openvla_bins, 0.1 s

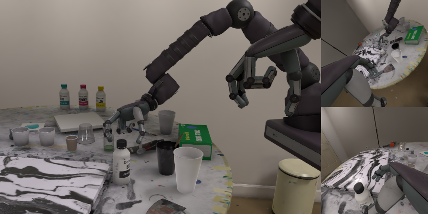R -113 99 965, -12 84 -53, -99 -9 7, 76, tips 15 -3 139, 24 88 141, 6 88 140, -9 32 70, -22 31 62. L 199 -6 581, -4 96 27, 84 18 -52, 70, tips 15 1 140, 24 -84 141, 7 -85 140, -9 -33 70, -22 -32 63. Camera 484, 4 -96 -27

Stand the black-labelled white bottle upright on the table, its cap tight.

133 117 127 128 128 128 169 128 128 128 128 128 128 128 128 128 128 128 128 128 128 128 128 128 128 128 128 128 157 128 128 128 128 128 128 128 128 128 128 128 128 128 128 128
